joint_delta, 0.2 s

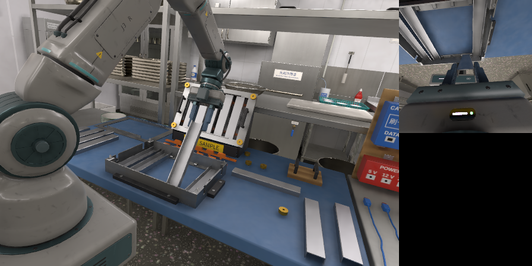R joints 8 34 12 92 -9 81 -2, 510 -6 1007, -43 -7 -90, 16 -99 0, 40. Torso joints 529. Base. Camera -63 -400 1221, 79 53 -32, 58 -81 11

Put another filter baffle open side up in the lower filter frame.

R495519498487497503504495 B500500500
